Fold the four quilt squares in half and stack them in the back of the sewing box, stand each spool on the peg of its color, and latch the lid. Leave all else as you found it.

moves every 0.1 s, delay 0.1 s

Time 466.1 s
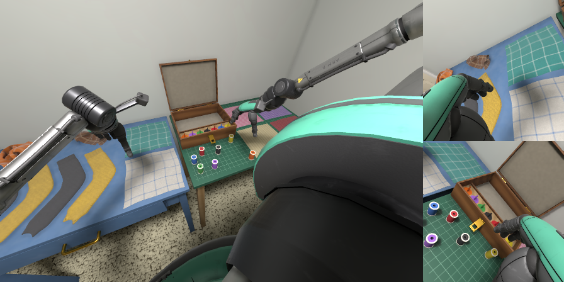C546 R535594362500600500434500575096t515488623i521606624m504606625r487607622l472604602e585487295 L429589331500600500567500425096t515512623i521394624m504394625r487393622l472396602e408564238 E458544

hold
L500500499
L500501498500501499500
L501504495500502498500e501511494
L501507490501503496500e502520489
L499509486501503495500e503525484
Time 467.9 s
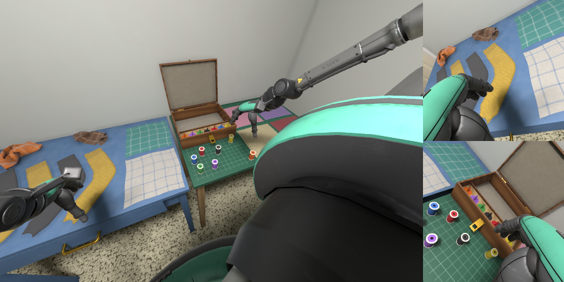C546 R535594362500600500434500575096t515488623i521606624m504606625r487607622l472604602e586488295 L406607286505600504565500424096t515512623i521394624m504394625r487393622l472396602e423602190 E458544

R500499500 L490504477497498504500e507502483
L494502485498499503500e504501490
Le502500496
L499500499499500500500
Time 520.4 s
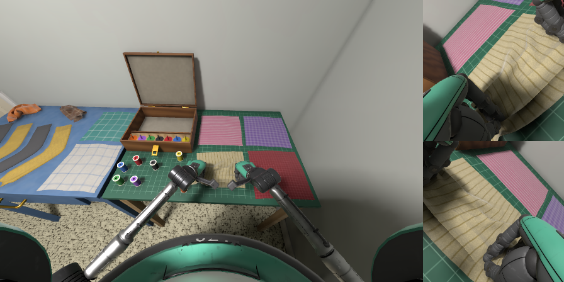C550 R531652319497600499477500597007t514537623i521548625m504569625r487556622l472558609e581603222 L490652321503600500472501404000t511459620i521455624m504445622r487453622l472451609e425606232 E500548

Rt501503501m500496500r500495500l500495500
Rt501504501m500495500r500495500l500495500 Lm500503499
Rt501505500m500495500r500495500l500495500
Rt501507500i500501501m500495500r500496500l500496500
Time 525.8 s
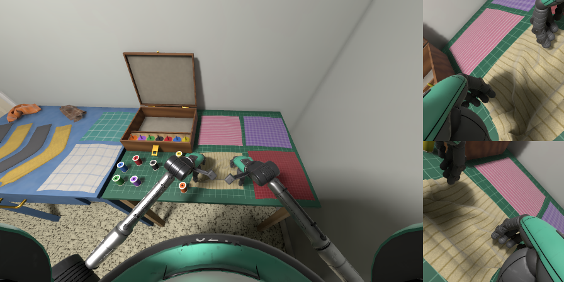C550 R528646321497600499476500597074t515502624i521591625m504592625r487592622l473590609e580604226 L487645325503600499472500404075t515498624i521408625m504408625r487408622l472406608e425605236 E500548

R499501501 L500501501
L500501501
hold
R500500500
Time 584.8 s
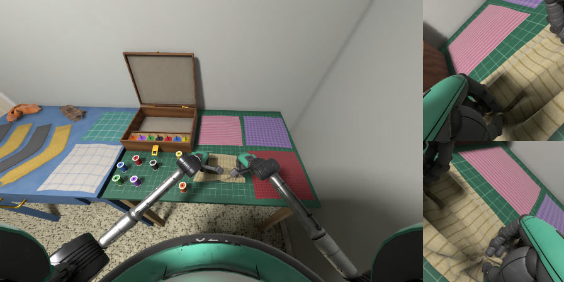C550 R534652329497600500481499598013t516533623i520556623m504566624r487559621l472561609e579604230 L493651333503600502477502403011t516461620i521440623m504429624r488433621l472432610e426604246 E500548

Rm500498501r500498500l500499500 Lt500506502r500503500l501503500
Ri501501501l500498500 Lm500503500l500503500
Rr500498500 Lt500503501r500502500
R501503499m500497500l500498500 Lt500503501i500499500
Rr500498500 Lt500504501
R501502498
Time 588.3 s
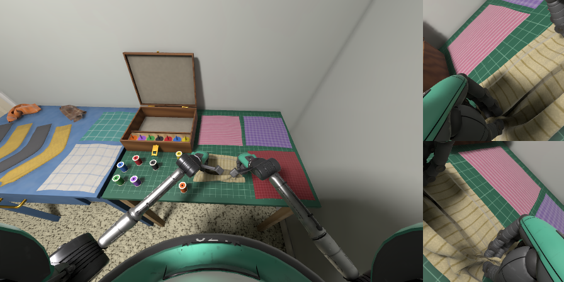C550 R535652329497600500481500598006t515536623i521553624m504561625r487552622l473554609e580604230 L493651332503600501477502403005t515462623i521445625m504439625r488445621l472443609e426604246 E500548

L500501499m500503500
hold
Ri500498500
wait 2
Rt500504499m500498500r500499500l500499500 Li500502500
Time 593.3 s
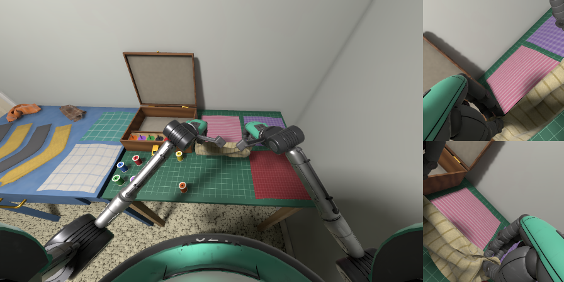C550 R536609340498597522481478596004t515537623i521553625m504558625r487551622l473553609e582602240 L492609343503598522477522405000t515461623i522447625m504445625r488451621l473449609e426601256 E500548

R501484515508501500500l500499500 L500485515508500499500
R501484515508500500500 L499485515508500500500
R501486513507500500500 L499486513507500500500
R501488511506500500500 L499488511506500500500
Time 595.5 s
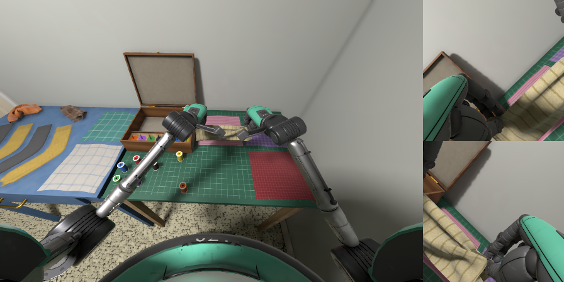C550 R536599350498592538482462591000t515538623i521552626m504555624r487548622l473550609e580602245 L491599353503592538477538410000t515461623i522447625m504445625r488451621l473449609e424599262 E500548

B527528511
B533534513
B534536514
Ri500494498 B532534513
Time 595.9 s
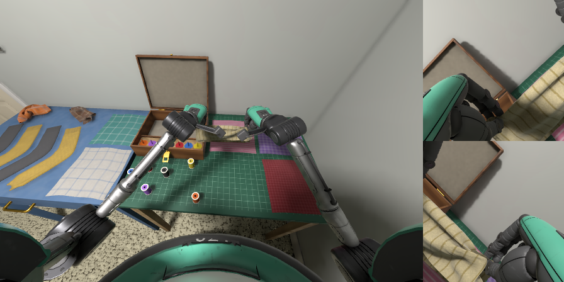C551 R537600349498593538482463591000t515538624i521552626m504554624r487548622l472550609e582602243 L492599352503593537477537410000t515461623i522447625m504445625r488451621l473449609e426599260 E500548

B527529511
B519521508
B510510504
Rt501506498
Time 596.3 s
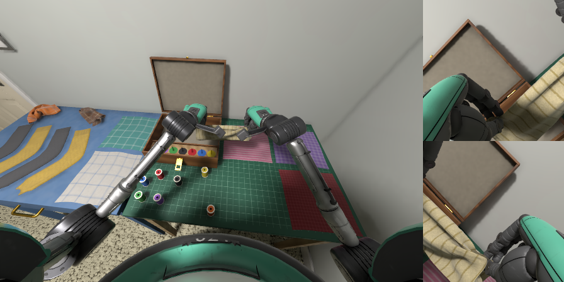C551 R537600349499593538481463591000t515538624i521552626m504554624r487548622l472550609e583602242 L492599352504593537477537410000t515461623i522447625m504445625r488451621l473449609e427599259 E500548

hold
hold
hold
hold
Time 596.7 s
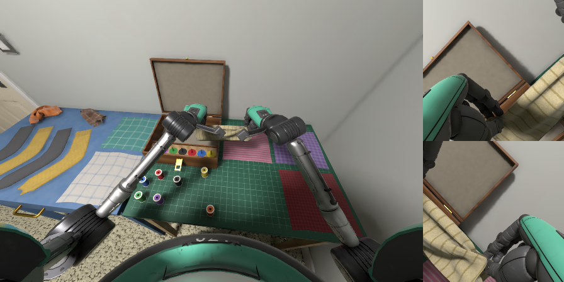C550 R537600350498592538482462591000t515538624i521552626m504554624r487548622l472550609e581602244 L491599353503593538477537410000t515461623i522447625m504445625r488451621l473449609e425599261 E500548

hold
hold
hold
hold
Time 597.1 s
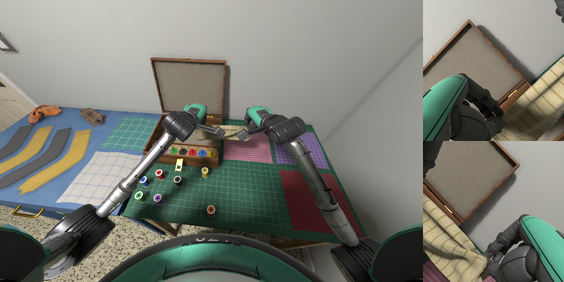C550 R537600350498592538482462591000t515538624i521552626m504554624r487548622l472550609e581602244 L491599352503593538477537410000t515461623i522447625m504445625r488451621l473449609e425599261 E500548

hold
hold
R497500501499501500500 L499500502499502500500
R494499503 L498499504499504500500
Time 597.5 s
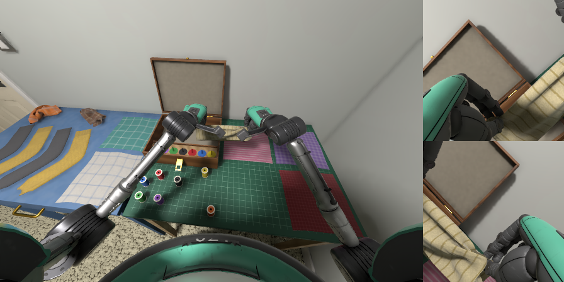C551 R537600350498593538482463591000t515538624i521552626m504554624r487548622l472550609e581602244 L492599352503593537476537410000t515461623i522447625m504445625r488451621l473449609e425599261 E500548

R491499505498502499500 L496499506498506501500
R487500507497502499500 L494500509497507501500
R484500509 L492500511498505500500
R482500510 L490500513
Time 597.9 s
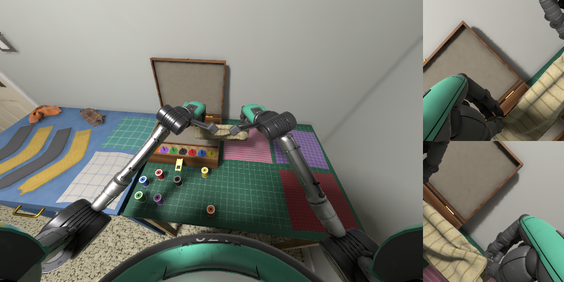C551 R531600353500594535484466593000t515538624i521552626m504554624r487548622l472550609e576602250 L489599356506594534468534412000t515461623i522447625m504444625r488451621l473449609e422596264 E500548

R481499511 L487500513
R480499512500500500500 L485500513
R480500513 L483500514
R479500513 L481500514
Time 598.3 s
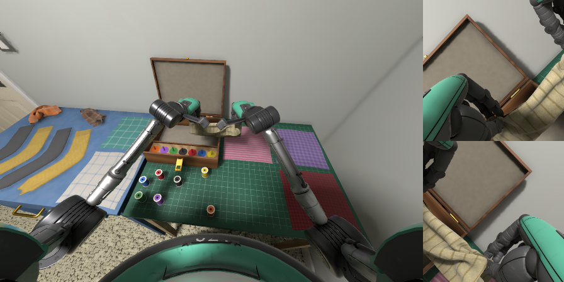C550 R523600358500594534484466593000t515538624i521552626m504554624r487548622l472550609e569602257 L483599362506594534468534412000t515461623i522447625m504444625r488451621l473449609e419594265 E500548

R479500513e492494517 L479500514
R479500514e499490521 L478499514
R480500514e500489522 L478500515
R481500514e499488521 L478500515
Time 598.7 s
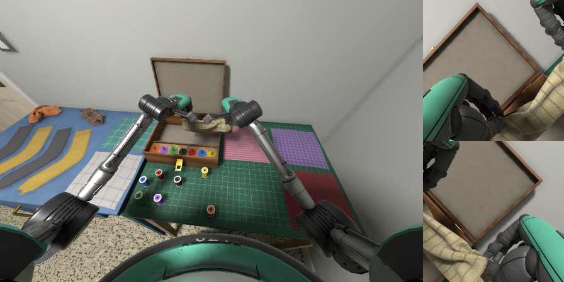C550 R514600364501594534484466593000t515538624i521552626m504554624r487548622l472550609e567598265 L474600369506594534468534412000t515461623i522447625m504444625r488451621l473449609e415592267 E500548

R481501515e498487521 L478500515
R481501516e497486521 L478500515
R482501516e496486521 L479500516
R483500516e496485520 L480500517
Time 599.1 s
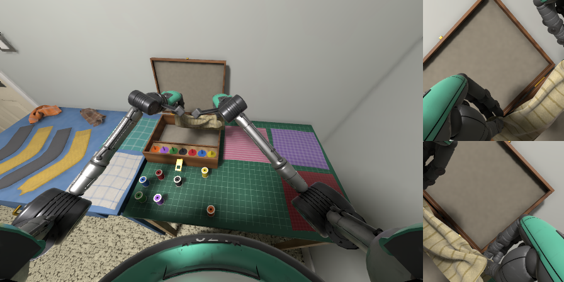C550 R505601371501594534484466593000t515538624i521552626m504554624r487548622l472550609e565592274 L464600376506594534468534412000t515461623i522447625m504444625r488451621l473449609e412589268 E500548

R484501516e496485519 L482501517
R486501516e495485518 L484500517
R488501517e492487514 L486501517
R489501518 L487501518
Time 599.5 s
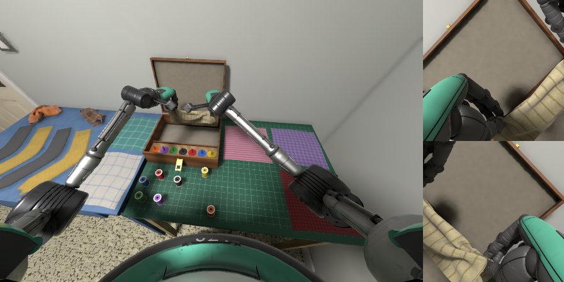C551 R499601379501594534484466593000t515538624i521552626m504554624r487548622l472550609e563586282 L457601383506594533468533411000t515461623i522447625m504444625r488451621l473449609e411585272 E500548

R489503519 L489503519
R489505520 L489505521
R490508521 L490507522
R491510521 L491510522
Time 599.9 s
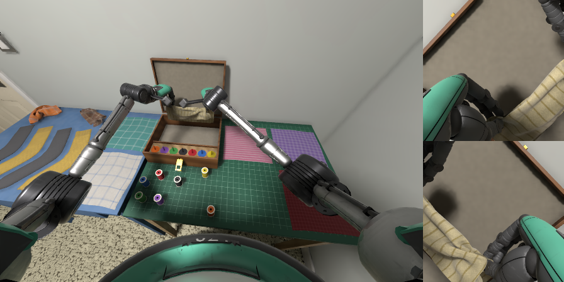C550 R495604388501594534484466593000t515538624i521552626m504554624r487548622l472550609e555581286 L452603393506594533467533412000t515461623i522447625m504444625r488451621l473449609e414582277 E500548

R492511518 L492512519
R494513515 L494513515
R496514511 L496514511
R498516507 L498516507
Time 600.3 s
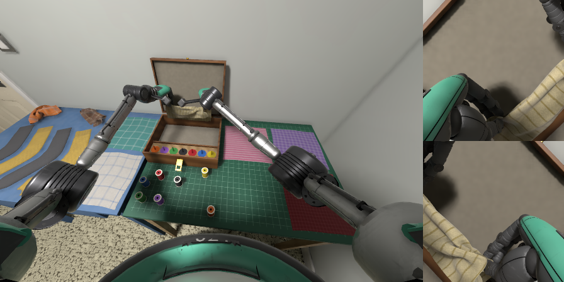C550 R492610395500594534484466593000t515538624i521552626m504554624r487548622l472550609e549578289 L450609400506594533467533411000t515461623i522447625m504444625r488451621l473449609e417580281 E500548

R499519504 L499519505
R500522504e498498502 L500522504
R500522503e500495504 L500522503
R501519502500500500500e500495504 L500520502
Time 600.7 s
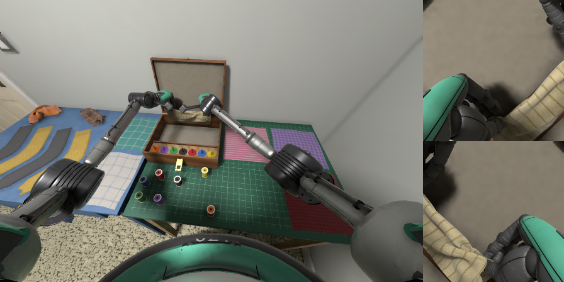C551 R492619397501594535484466593000t515538624i521552626m504554624r487548622l472550609e547576290 L449618402506594533467533412000t515461623i522447625m504444625r488451621l473449609e420580282 E500548

R501515501e500496502 L501515501
R501511500e500498502 L501511500
R501505500 L500505500
hold
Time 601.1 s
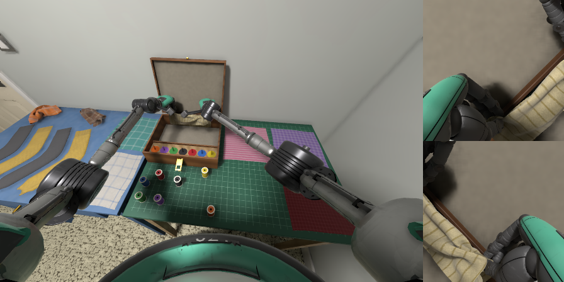C551 R492624397501594534484466593000t515538624i521552626m504554624r487548622l472550609e547575290 L450623402506594534467533412000t515461623i522447625m504444625r488451621l473449609e422581283 E500548

R500499500
hold
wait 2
R500502500 L500502499
R501504500 L500504499
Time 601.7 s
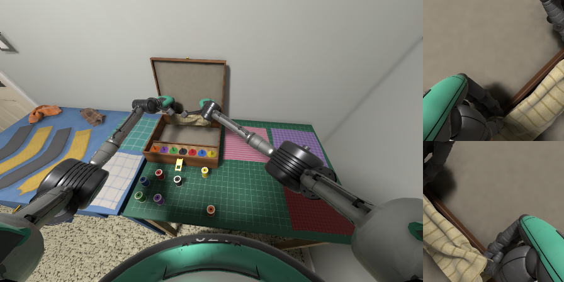C551 R492624397500594535484466593000t515538624i521552626m504554624r487548622l472550609e547575290 L450623402505594534467534412000t515461623i522447625m504444625r488451621l473449609e422581282 E500548

R501507499 L500507499
R500509498e500499500 L500508499
R500510497e501498501 L500510498
R501509497499500500500e502499500 L500510497500499499500
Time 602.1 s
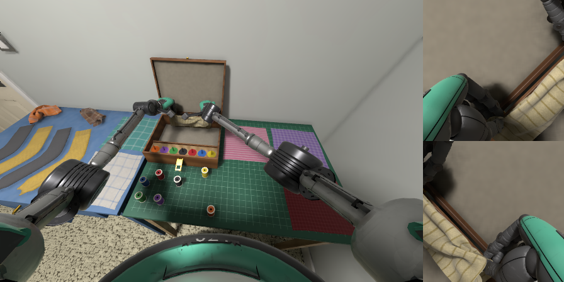C551 R492628397500594535484466593000t515538624i521552626m504554624r487548622l472550609e547575290 L449627402505594534467534412000t515461623i522447625m504444625r488451621l473449609e422582282 E500548

R501509495 L500510494
R500508492 L499508491500500500500
R499508489499500500500 L499507489
R499508488 L499507489499500500500
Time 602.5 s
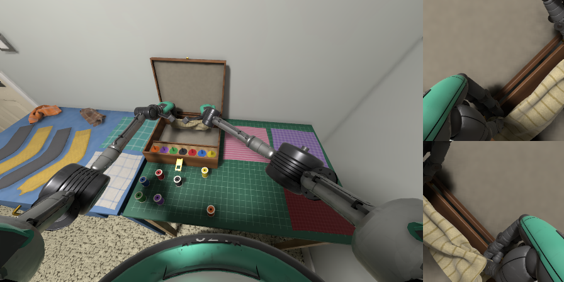C551 R492631394500594534484467593000t515538624i521552626m504554624r487548622l472550609e548577289 L449631399506594534468534411000t515461623i522447625m504444625r488451621l473449609e421585279 E500548

R499507489499500500500 L499508489498500500500
R499508490498500500500 L499508490
R499509491 L500508491499500500500
R499509491498500500500 L499509491498500500500
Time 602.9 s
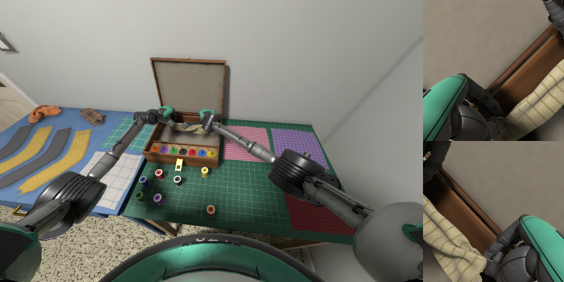C551 R492635389500595531484469594000t515538624i521552626m504554624r487548622l472550609e550580287 L449634394506595532468532411000t515461623i522447625m504444625r488451621l473449609e419587276 E500548

R500509490 L499509490498500500500
R500508491498500500500 L499508490498500500500
R499508491 L500508491
R499508491498499501500 L500508492498500501500
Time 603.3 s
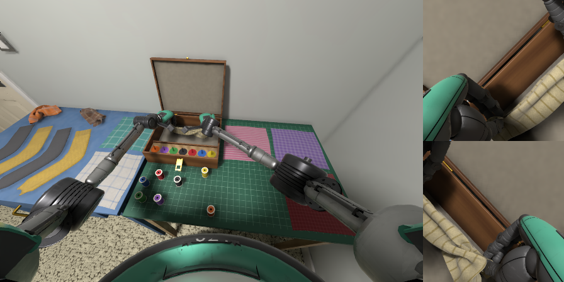C551 R492638386500596529484471594000t515538624i521552626m504554624r487548622l472550609e551582286 L448638391506595529468530410000t515461623i522447625m504444625r488451621l473449609e418588273 E500548

R499508490 L499509490
R499508491498500500500 L499508490498500500500
R500508490 L499507490
R499507490498500500500 L499508490498500500500
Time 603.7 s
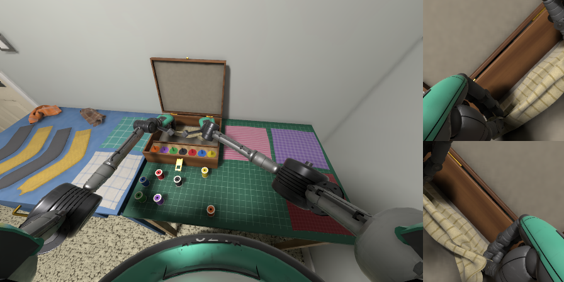C551 R491642382500596527484473595000t515538624i521552626m504554624r487548622l472550609e552584284 L448642387505596527468527409000t515461623i522447625m504444625r488451621l473449609e417590271 E500548

R499508490498500500500 L499508490498500500500
R499508490498500500500 L500507490498501500500
R499507491498500501500 L500506491498500500500
R499505492 L500505493498500500500
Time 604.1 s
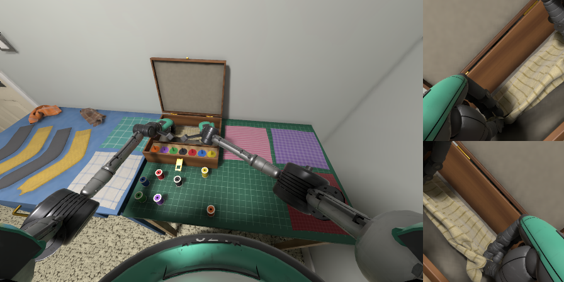C551 R491646377500597524484476596000t515538624i521552626m504554624r487548622l472550609e553587282 L448645382505597524468524409000t515461623i522447625m504445625r488451621l473449609e416592267 E500548

R500503494499500500500 L500504494
R500503496 L499503496
L499501498
hold
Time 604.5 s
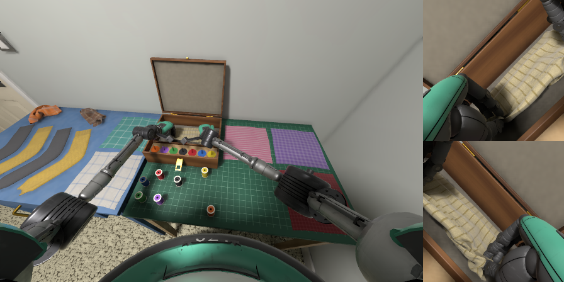C551 R490648374499597523484477596000t515538624i521552626m504554624r487548622l472550609e554588281 L448647379505597523468523408000t515461623i522447625m504445625r488451621l473449609e415592266 E500548

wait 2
Rt501504499i500496498m500501500r500501500l500501500 Lt500496499i499503499m500499500r500499500l499499500
Rt500499500i500503500m500505501r500508500l499507501 Lt500502500i499497500m500496500r499493501l499492500
R500500499t500492501i500510500m500509501r500513501l499515501 Lt500508501i500490500m500492501r500487501l499489500
Rt500490501i500515501m500510501r500515500l500516500 Lt500511501i500489500m500492501r500489500l501489500
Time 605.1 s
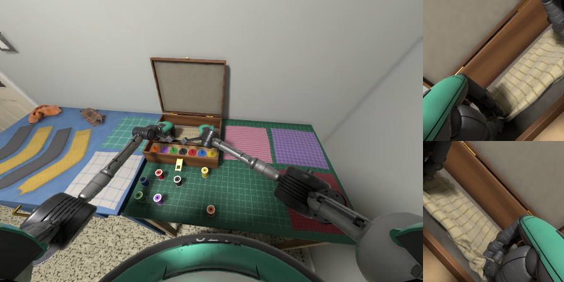C551 R490648374499597523484477596006t515536624i521555626m504559625r487555622l471557610e554588281 L447647379505597523468523408006t515463624i521444625m504440625r487444622l472443609e415592266 E500548

Ri500510499l501510499 Li500491500r501492499l500492500
Ri500505499r500506499l501505499 Lm500497500r500494499l501493500
Lr500496500
hold
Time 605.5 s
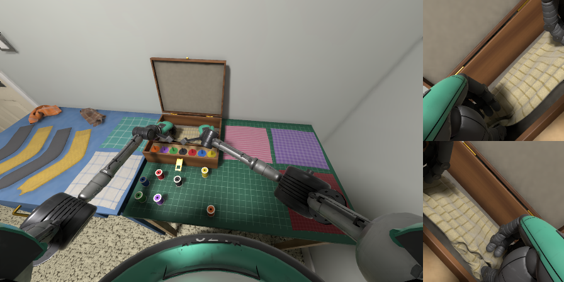C551 R490648374499597523484477596022t515529625i521565625m504566626r487565621l472567609e554588281 L447647379505597523468523408022t515472624i521435625m504435625r488435621l473433609e415592266 E500548

Ll500499500
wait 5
R500497500t500495500i500505501m500505500r500506500l500506500 L500498500t500505500i500494500m500495500r500494500l500495500
R500494500t500491500i500509501m500509500r500509500l500509500e503496503 L500495500499500500500t500509500i500491500m500491500r500491500l500491500
R501491501499500500500i500508500e504496504 L500491500
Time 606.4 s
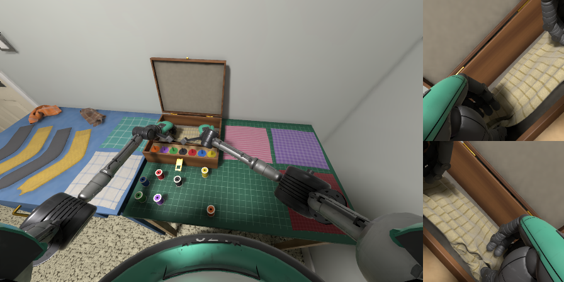C550 R490647374499597523484477596031t515524625i521570626m504570626r487571621l472573609e554587281 L448646379505597522468523408031t515476624i521430625m504430625r488429622l473427610e415592266 E500548

R501489501e504497503 L500488501499500501500
R500487500499500500500 L500487501
R500485501499500500500 L500485501499500500500
R500484502 L501485501498500500500
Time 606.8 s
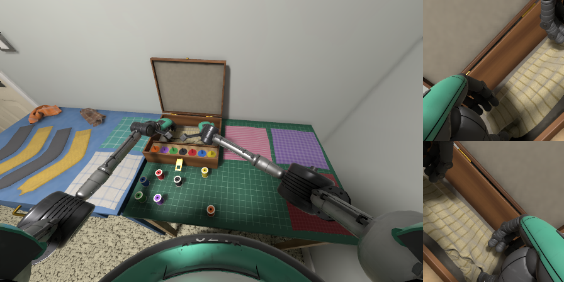C551 R490642375499598521484479596040t515520625i521575625m504575626r487575621l472577609e556586282 L447641380504598521468521408040t515481624i521426625m504425625r488425622l473423609e414591267 E500548

R501484502498500500500 L501484501498500500500
R501484501 L501484502498500500500
R501485502498500500500 L501485502498500500500
R501485502498500500500 L501485502498500500500
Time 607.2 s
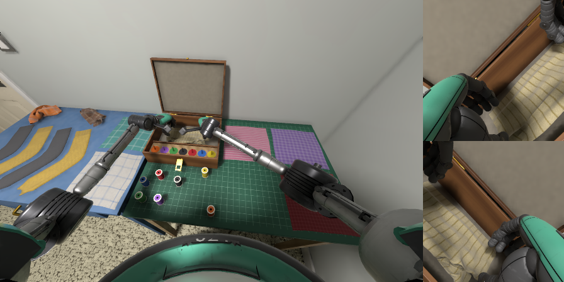C550 R491635375499598519484481597040t515519625i521575625m504575626r487575621l472577609e557584284 L448634380504598518468518407040t515481624i521426625m504425625r488425622l473423609e413589269 E500548

R502484502498500500500 L502484502498500500500
R502484502498500500500 L502484503498500500500
R502484503498500501500 L502485503
R502486503498500500500 L502487502498500500500
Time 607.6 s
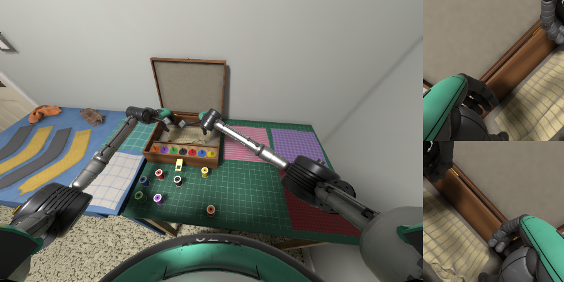C550 R492628376498599516484484597040t515519625i521575625m504575626r487575621l472577609e558582286 L448628381504599515468516407040t515481624i521426625m504425625r488425622l473423609e413587271 E500548

R502488502 L502487502
R501491502499500500500 L502490501
R501494501 L502494501499500500500
L501497501
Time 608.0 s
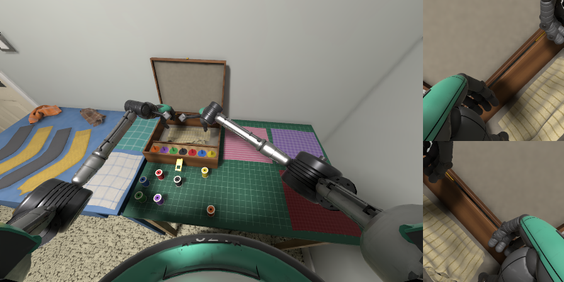C550 R492624377498599514484486598040t515519625i521575625m504575626r487575621l472577609e559581287 L449624382504599514468514406040t515481624i521426625m504425625r488425622l473423609e413586273 E500548

hold
hold
R505497500t500495500i500504500m500504500r500505500l500505500 L504497499t500505500i500495500m500495500r500495500l500495500
R511495499t500489500i500510500m500510500r500510500l500510500 L510495499t500511500i500489500m500490500r500489500l500489500
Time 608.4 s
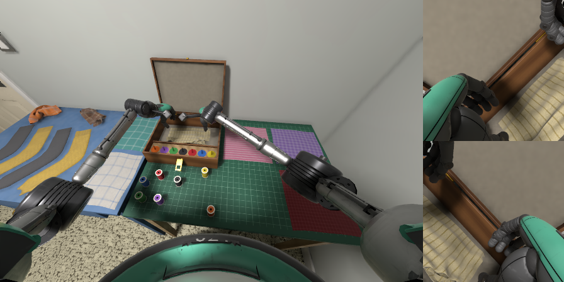C551 R493624377499599514484486598042t515519625i521575625m504576626r487576621l472578609e559581287 L450623382504599513468514406042t515482624i521425625m504424626r488424622l473422610e414586273 E500548

R517493499499500500500t500485500i500515500m500515500r500515500l500514499e516498500 L517493498499501501500t500515500i500485500m500485500r500485500l500486499
R522491498t500483500i500517500m500517500r500517500l500514497e520497500 L522491498t500517500i500483500m500483500r500483500l500486496
R528489498499500500500t500487500i500512500m500513500r500513500l500510497 L526489498499500500500t500513500i500488500r500488500l500490496
R531490497498500500500l500506498 L529488498l500494498
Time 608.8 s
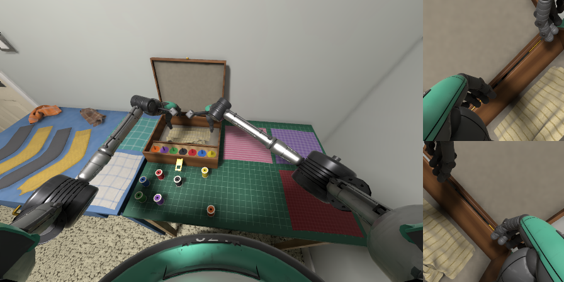C551 R502620376499599513484487598080t515500625i521595625m504595626r487595622l472595607e568580286 L459619381504599512467513406080t515501625i521405626m504405626r488405622l472405607e417586275 E500548

R532490498 L532490497499500500500
R532492498498500500500 L532492497498500500500
R532495498 L532495498m500499500
R532498498498500500500 L532497499499500501500
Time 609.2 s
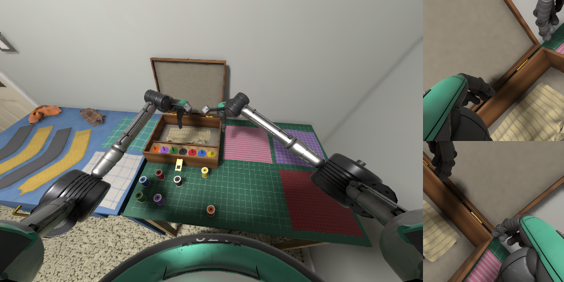C550 R516617375499599511484489598085t515497625i521596625m504597626r487597622l472597606e578580283 L473616380504599510467511406085t515504625i521404625m504404626r488403622l472402606e424586279 E500548

R533498498498501500500 L532498498498501501500
R533498498498501500500 L532498498
R532499499498500500500e522493493 L533498499499500500500
R532499499498500500500 L533499498498500500500e514492511
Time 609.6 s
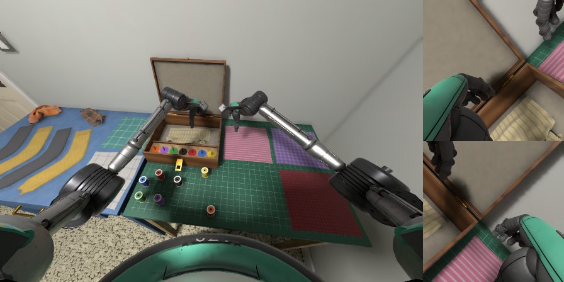C551 R531616374499600508485492599085t515497625i521596625m504597626r487597622l472597606e588578279 L487615379503600508466508406085t515504625i521404625m504403626r488403622l472402606e432585282 E500548

R533498499498500501500 L533499498e510488513
R533499498498500501500 L532499499499500500500
R533499498498501500500 L533499499498500499500
R532499499498501500500 L534499499
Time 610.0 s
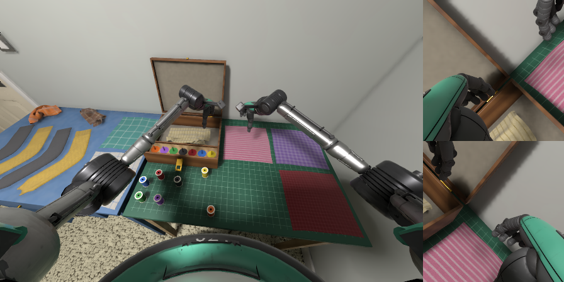C551 R545616373498600505486494599085t515497625i521596625m504597626r487597622l472597606e596575275 L501615378503600505466506406085t515504625i521404625m504403626r488403622l472402606e439581287 E500548

R532499499498500500500 L534499499499501500500
R533500499498500500500 L534499499498501500500
R534499499498501500500 L534499499e524487508
R533499499498501500500 L534499499499500500500e521483510
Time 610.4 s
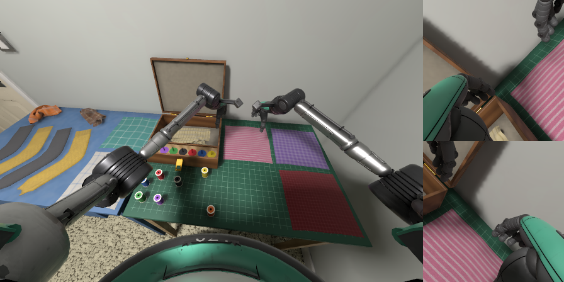C550 R559615373498600503486497599085t515497625i521596625m504597626r487597622l472597606e602572271 L516615378503600502465503406085t515504625i521404625m504403626r488403622l472402606e450577290 E500548

R529499499498500500500 L531499499499500500500e519481510
R525500499 L527499499499500500500e517483508
R519499500499500500500 L520499500499500500500e514486506
R513500499 L513500500e510490504
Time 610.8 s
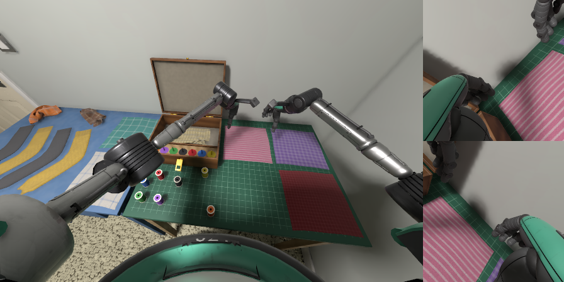C551 R570615372497600500486499599085t515497625i521596625m504597626r487597622l472597606e605570269 L528615378502600500465501406085t515504625i521404625m504403626r488403622l472402606e458569294 E500548

R507499500 L507499500
hold
hold
hold
hold
